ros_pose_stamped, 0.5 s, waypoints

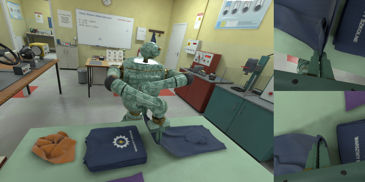R 599 -38 950, 11 16 -98, 1 -99 -16, 3. L 363 -45 949, 0 15 -99, 2 -99 -15, 5. Base. Camera 1044 -344 1459, -87 28 -41, 25 96 13
right_pose: {position: {x: 0.5994, y: -0.0378, z: 0.9498}, orientation: {x: -0.995, y: 0.001, z: -0.053, w: 0.081}}
right_gripper: {position: 0.0031}
left_pose: {position: {x: 0.3628, y: -0.0448, z: 0.9486}, orientation: {x: -0.997, y: -0.010, z: 0.001, w: 0.075}}
left_gripper: {position: 0.0047}
base: {forward: 0.0000, left: 0.0000, turn_left: 0.000}

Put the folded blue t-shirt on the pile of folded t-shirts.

right_pose: {position: {x: 0.6003, y: -0.0440, z: 0.9632}, orientation: {x: -0.994, y: 0.001, z: -0.054, w: 0.090}}
right_gripper: {position: 0.0000}
left_pose: {position: {x: 0.3628, y: -0.0514, z: 0.9627}, orientation: {x: -0.996, y: -0.009, z: 0.000, w: 0.085}}
left_gripper: {position: 0.0068}
base: {forward: 0.0000, left: -0.0001, turn_left: 0.000}
